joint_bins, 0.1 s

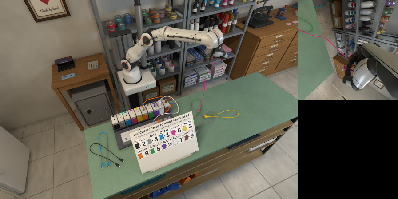R joints -34 34 49 9 117 149, 509 546 1313, 15 81 -57, -93 -7 -36, 0, tips 24 52 155, 26 79 157, 9 64 89, -14 61 79, -31 59 72. Torso joints 584. Base. Camera 1251 -216 1960, -66 20 -73, 35 93 -7

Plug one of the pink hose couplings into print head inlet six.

134 125 131 144 127 135 0 128 128 128 128 128 128 128 128 128 128 128 128 128 128 128 128 128 128 128
